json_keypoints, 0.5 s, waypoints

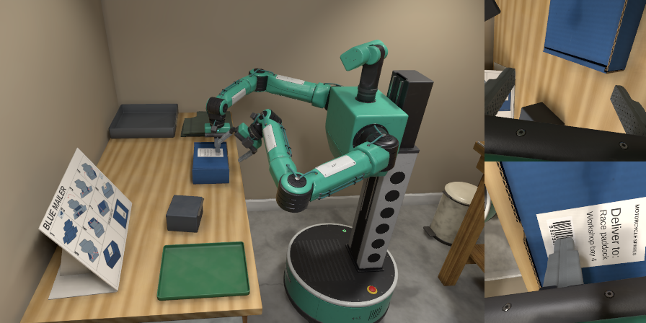R 648 -107 90, 0 0 -100, 100 2 0, 0. L 596 48 170, 70 -16 -69, -70 -1 -71, 110. Base. Camera 663 1304 880, -8 -85 -52, -100 8 2
{"right": {"points": [647.7, -107.4, 209.6, 637.6, -107.4, 89.6, 657.6, -107.0, 89.5]}, "left": {"points": [511.9, 67.6, 253.1, 550.6, 47.5, 123.9, 641.7, 48.6, 216.0]}, "base": [0.0, 0.0, 0.000]}

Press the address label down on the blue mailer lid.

{"right": {"points": [648.0, -107.7, 219.0, 637.6, -107.6, 99.0, 658.0, -107.2, 99.0]}, "left": {"points": [511.1, 67.4, 253.5, 550.1, 47.3, 124.4, 641.0, 48.4, 216.6]}, "base": [0.1, 0.0, 0.000]}
